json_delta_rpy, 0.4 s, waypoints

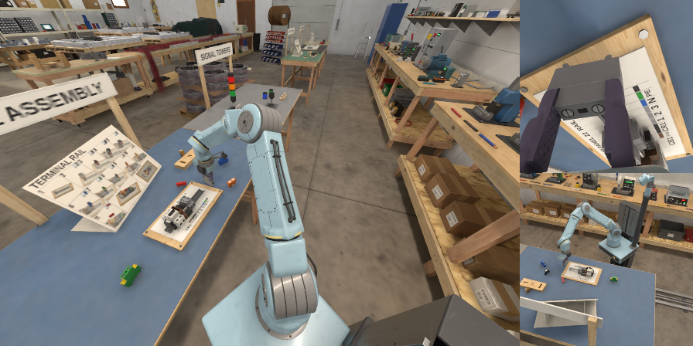R 614 -54 951, 0 0 -100, -96 -28 0, 35. Base. Camera 5 133 1521, 58 -46 -67, -62 -78 0

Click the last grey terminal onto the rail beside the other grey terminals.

{"arm": {"position": {"x": -27.5, "y": 88.2, "z": 4.9}, "rotation": {"roll": 0.2, "pitch": 0.3, "yaw": 13.2}, "grip": 0.01}}
